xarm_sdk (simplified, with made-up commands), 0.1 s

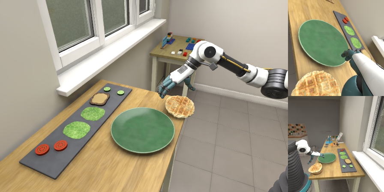R 513 -390 100, 0 -1 -100, 84 55 0, 96, tips 15 -36 108, 21 129 108, 4 128 110, -13 127 107, -29 120 89. Base. Camera 534 338 582, 15 -81 -57, -98 -20 2
arm.set_servo_cartesian([513.3, -390.3, 100.5, -179.7, 0.3, 123.4])
arm.set_gripper_position(850)
arm.move_thumb(15.4, -35.6, 107.6)
arm.move_index(21.0, 128.7, 108.0)
arm.move_middle(3.5, 127.9, 109.8)
arm.move_ring(-12.7, 127.0, 107.3)
arm.move_little(-29.2, 120.5, 88.8)
base.move(0.0, 0.0, 0.0)

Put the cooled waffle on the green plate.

arm.set_servo_cartesian([500.3, -402.1, 102.6, -180.1, -0.2, 140.4])
arm.move_thumb(14.7, -36.2, 105.9)
arm.move_index(21.0, 130.2, 106.7)
arm.move_middle(3.6, 130.7, 107.7)
arm.move_ring(-12.7, 131.3, 104.3)
arm.move_little(-30.1, 124.1, 85.2)
base.move(0.0, 0.1, 0.0)
